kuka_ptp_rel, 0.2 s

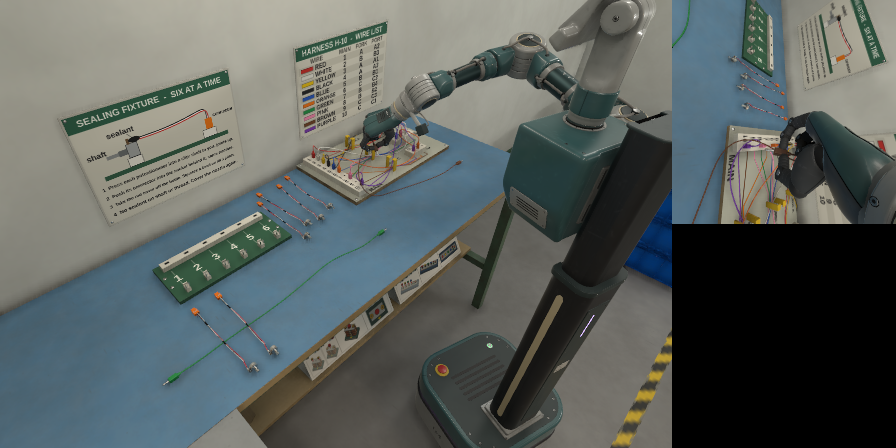R joints 103 6 -99 98 66 -53 25, 503 213 980, 36 -12 -93, 30 95 0, 0, tips 16 36 106, 23 55 109, 7 45 63, -10 43 56, -22 41 51. Torso joints 644. Base. Camera -416 794 1608, 68 -34 -65, -45 -89 -1

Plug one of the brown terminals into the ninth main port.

GRIP(0.4)
SET_thumb({thumb_x 0.9, thumb_y 0.2, thumb_z -0.4})
